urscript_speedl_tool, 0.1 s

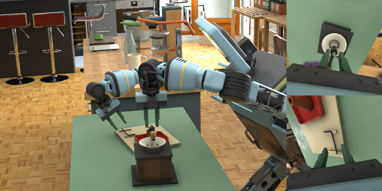R -142 778 2074, 47 87 17, -81 50 -31, 40. L 5 630 1676, -1 100 1, 99 1 10, 27. Base. Camera 1626, -1 30 96, 100 4 0

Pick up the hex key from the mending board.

speedl(in_tool([0.000, 0.000, 0.000, 0.00, 0.00, 0.00]), a=5) # right
rq_move(162) # right
speedl(in_tool([0.000, 0.000, 0.000, 0.00, 0.00, 0.00]), a=5) # left
rq_move(255) # left
set_base([0.000, 0.000, 0.00])
